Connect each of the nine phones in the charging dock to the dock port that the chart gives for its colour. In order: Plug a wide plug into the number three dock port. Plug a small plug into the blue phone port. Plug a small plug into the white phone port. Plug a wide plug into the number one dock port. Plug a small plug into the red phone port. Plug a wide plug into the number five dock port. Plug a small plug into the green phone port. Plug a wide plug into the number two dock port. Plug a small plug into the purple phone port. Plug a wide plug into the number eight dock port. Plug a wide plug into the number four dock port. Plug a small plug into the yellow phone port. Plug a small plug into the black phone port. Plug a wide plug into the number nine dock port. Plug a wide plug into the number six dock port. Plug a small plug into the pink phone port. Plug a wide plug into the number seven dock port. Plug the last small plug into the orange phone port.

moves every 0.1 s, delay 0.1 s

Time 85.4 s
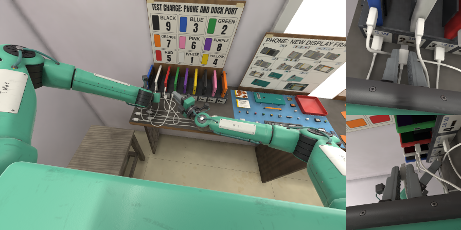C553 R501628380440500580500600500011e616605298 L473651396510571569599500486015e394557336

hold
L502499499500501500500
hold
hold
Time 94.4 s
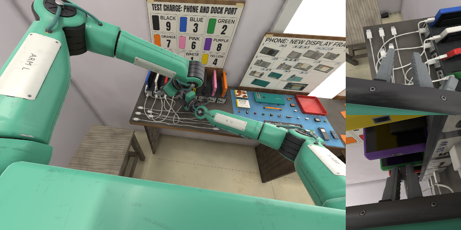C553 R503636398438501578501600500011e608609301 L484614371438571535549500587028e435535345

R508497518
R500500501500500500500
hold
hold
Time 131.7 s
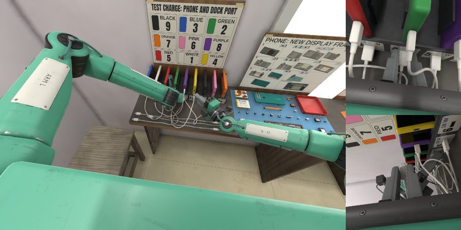C553 R528628377440501580500600499011e635595286 L502652397511573568599500485018e424554345

hold
R501500501 L500497498
R503502506 L499494494
R505506512 L497486488
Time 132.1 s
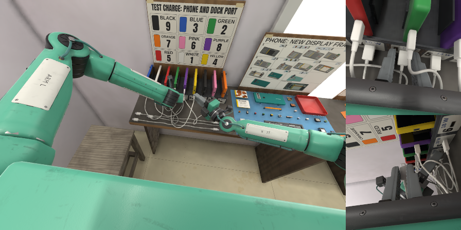C553 R528629377440501580500600499011e635595286 L502651397510572569599500485025e424554345

R506511519 L496476479
R504513521 L494467472500499500500
R500513518 L490462467500496500500
R497511511 L484463469500491500500
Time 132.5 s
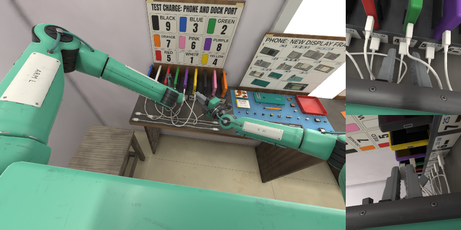C553 R530633385440500580500600500011e632597288 L501642389510572569599500486025e420548344

R497506506 L475469476500483500500
R499502502 L467477482501476500500e495489497
R499500500 L461483486501470500500e497495499
L457484489500467500500e496496498
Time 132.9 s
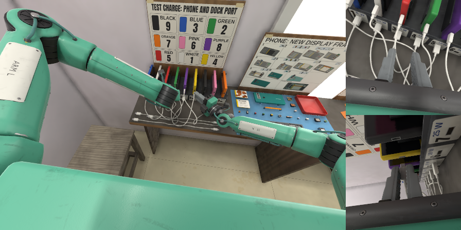C553 R530636389440501580500600499011e629599290 L491628378494571570600499509025e415540343

L457485490500466500500e493498498
R499499499 L456486489500465500500
L456485489501465500500
L456486490501466500500
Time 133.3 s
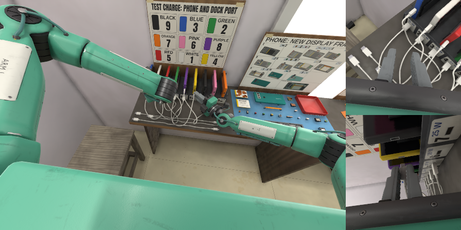C553 R530636389440501580500600499011e629599290 L472622374462571559583499556025e411538341

L459487490500468500500
L464488491500471501500e491491496
L474491493500479501500e498485497
L485493496500488500500e497491497
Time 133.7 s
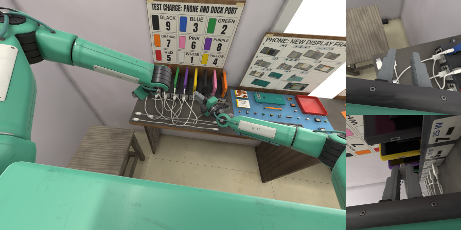C553 R530637389440501580500600499011e629599290 L455617369439571535548498588025e405538339

L493497497500494500500
hold
hold
hold
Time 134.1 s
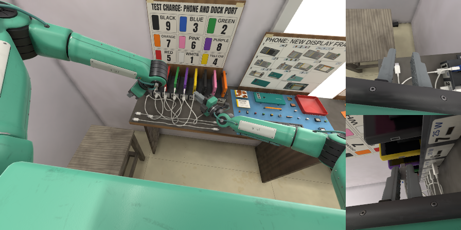C553 R530636389440501580500600499011e629599290 L451615369435571528538498593025e404535338

R500499500
R500499502501500500500
R500499503
R500499503
R501499503
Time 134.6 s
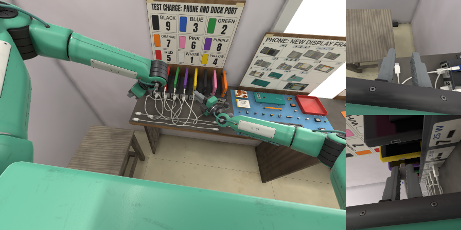C553 R530636390440500580500600500011e628599291 L451615369435571528538498593025e404535338

R501499504
R501499504
R500499503
R501498503
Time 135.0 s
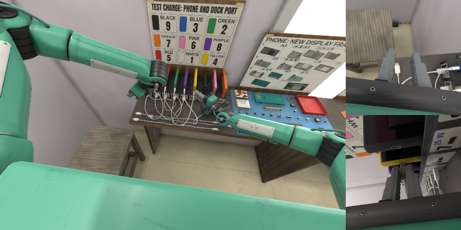C553 R530637392440500580500600500011e628599291 L451615369435571528538498593025e404535338

R502498505
R502498507
R503498509
R504498510
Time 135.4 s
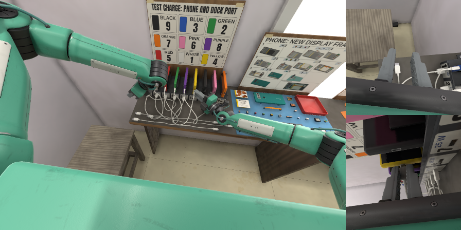C553 R530637393439500579500600500011e628599292 L451615369435571528538498593025e404535339

R505498512
R505498512
R506497512
R507497515
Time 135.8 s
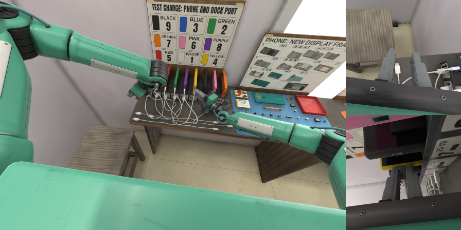C553 R531637394438500578500600500011e627598294 L451615369435571528538498593025e405535339

R507497517e494496508
R508497519
R509496520
R500500501500500500500
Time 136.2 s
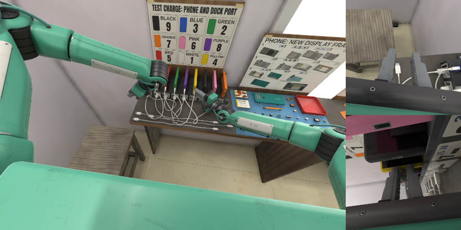C553 R531637396437500578500600500011e627597296 L451615370435571528538498593025e405535340

hold
hold
hold
hold
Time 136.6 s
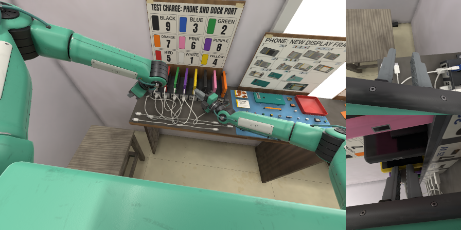C553 R531637394436500577500600500011e627597294 L451615369435571528538499593025e404535339

hold
R500499499500500500500
hold
hold
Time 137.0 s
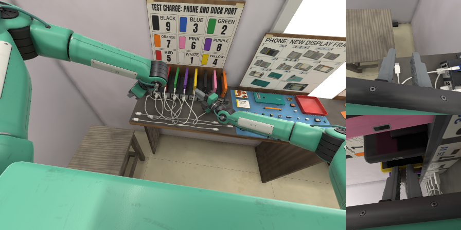C553 R531637394436500577500600500011e627597294 L451615369435571528538498593025e405535339

hold
R499499499500500500511
R500500499
R500500500500501500500
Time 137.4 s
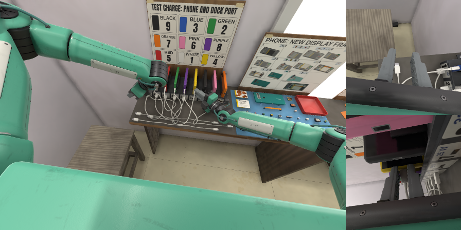C553 R531637394436500577500600500022e627597294 L451615369435571528538498593025e404535338

hold
hold
R502499496
R505499492499500500500
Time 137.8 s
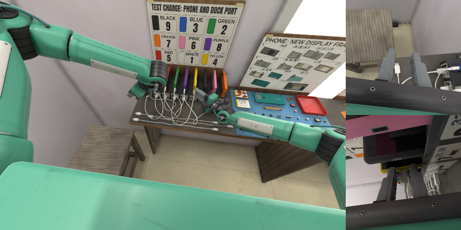C553 R531637394437500578500600500022e627597294 L451615369435571528538498593025e404535338

R509497487494499499500
R513494483488497499500
R513490484480494498500
R510488486473491496500
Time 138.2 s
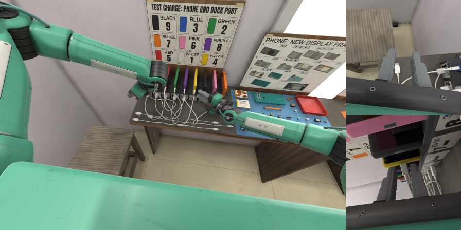C553 R536636389435511575501599486022e633594290 L451615369435571528538498593025e404535338

R506487487471489495500e513482494
R506487488472488493500e506497494
R508487488474488490500e501493502
R507484488477488488500e497478514
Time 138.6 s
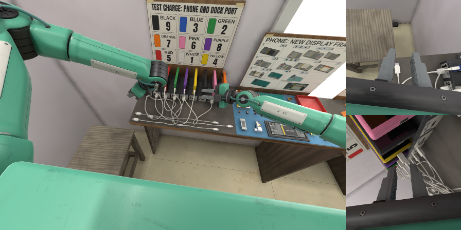C553 R540631384427545552516584448022e639584287 L451615369435571528538498593025e404535338

R507485487479489486500
R507490485481491483500
R508496484483495480500
R509502482485500476500
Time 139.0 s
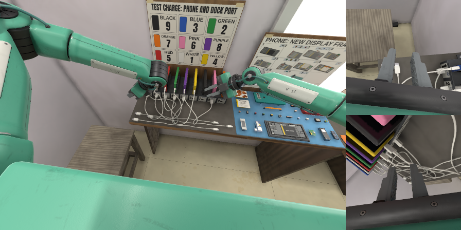C553 R543626378436573523541559430022e638572293 L451615369435571528538499593025e404535338

R508507481486505473500
R508509481485510471500 L499500499500499500500
R509509481485515468500 L499503499500498500500
R509510481487518465500e459470534 L500512499500494500500
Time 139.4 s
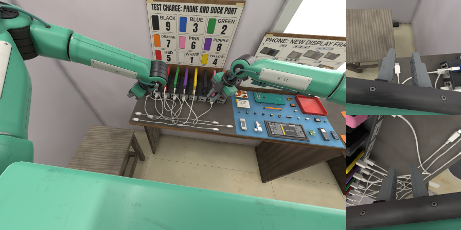C553 R548629371473596509549522416022e631558302 L451615369435571527537499593025e404535338

R509510481488519465500e453475534 L501520499499490500500
R509511481491521465500 L502529500499487500500
R509511481495521465500 L503533501499486500500
R508510480500521466500 L502532500500489500500
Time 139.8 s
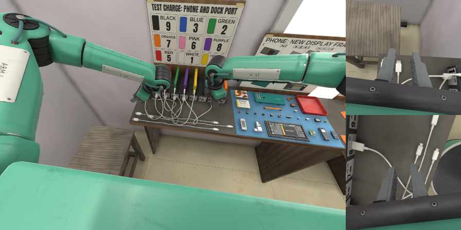C553 R553634363525597494523488403022e614547316 L452626369431571515522500598025e409542341

R508511480505520468500 L501529499500494499500
R508513482508518472500 L501527499
R506516485509515478500 L501526499
R504520490506510486500 L501525499
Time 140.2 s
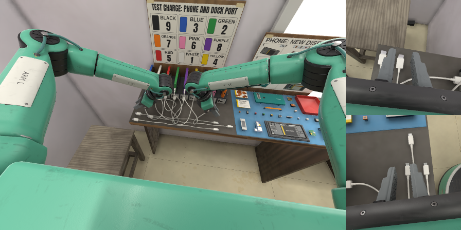C553 R556639355563577488490493401022e595548324 L452639369430571509513500599025e413551343

R503523494503505493500 L501523499
R502520497 L500517499
R501513498501500500500 L500511499
R500506499 L500505499
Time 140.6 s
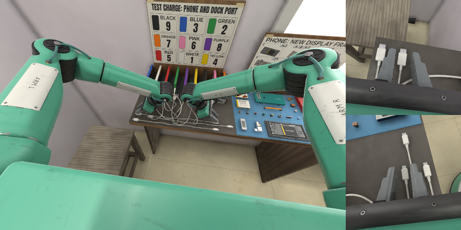C553 R557648353569571487482499402022e588555326 L452648369430571509513500599025e415557343

hold
R500500499500500500500
hold
hold
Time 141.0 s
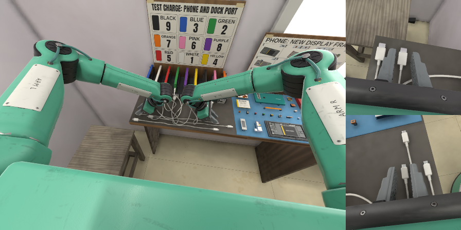C553 R557649353569571487482500402022e588556326 L452649369430571510514500599025e415558343

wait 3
R501499499 L501498499
hold
L501499499
hold
hold
R503504500 L499504500
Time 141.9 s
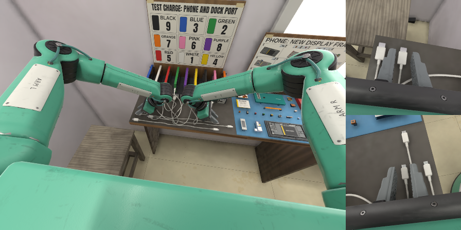C553 R557649353569571487482499402022e588556326 L452649369430571510514500599025e415558343

R506509501 L497509500
R505511500 L497512500
R503510500 L498511500
R501508500 L499507500
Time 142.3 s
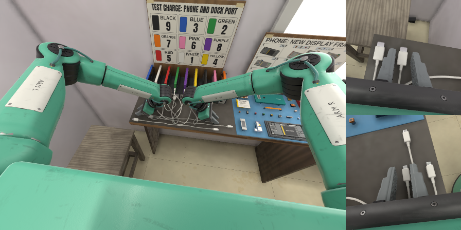C553 R559653354569571487482499402022e588558326 L451653369430571510514500599025e416561343

R500505499 L500504499
R500502498 L501502498
L501501499
hold
